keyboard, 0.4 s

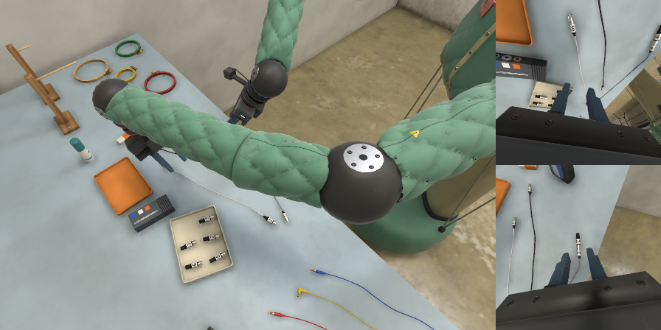R -70 654 585, -50 85 16, 30 0 95, 32. L -207 619 413, 41 90 -17, 76 -24 60, 32. Camera 1527, -3 84 54, 100 3 0

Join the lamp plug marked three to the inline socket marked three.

R> d35 r21 w4 q10 L> a50 f29 w41 k9 q13 j2
